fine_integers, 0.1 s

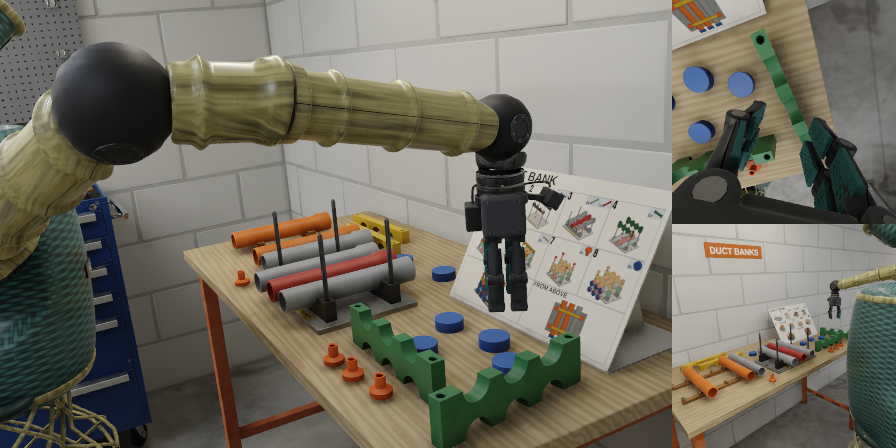R 811 -510 180, 1 0 -100, -41 -91 -1, 52. Base. Camera 391 -1278 526, 23 94 -25, 96 -26 -10
81147,-51028,18043,-30654,6598,-151,5235,0,0,0

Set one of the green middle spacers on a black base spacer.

81290,-50798,18041,-30699,6602,-137,5235,360,-5,-303
